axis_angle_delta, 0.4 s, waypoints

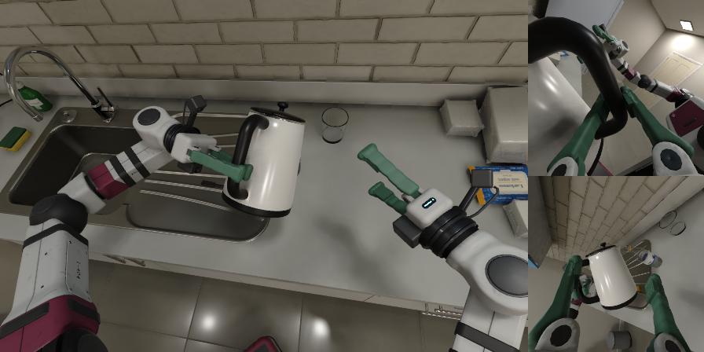R 578 197 334, 11 97 -23, 21 -25 -95, 100. L 405 342 340, 37 -93 -3, -57 -26 78, 14. Camera 332 88 741, 21 47 -86, 81 -58 -12

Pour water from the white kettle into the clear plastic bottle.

right position: -0.2 -0.1 0.1; rotation: 0.51 -0.86 0.04 0.2; gripper: 10.0
left position: 0.3 0.3 0.5; rotation: -0.13 0.90 0.42 1.7; gripper: 0.0
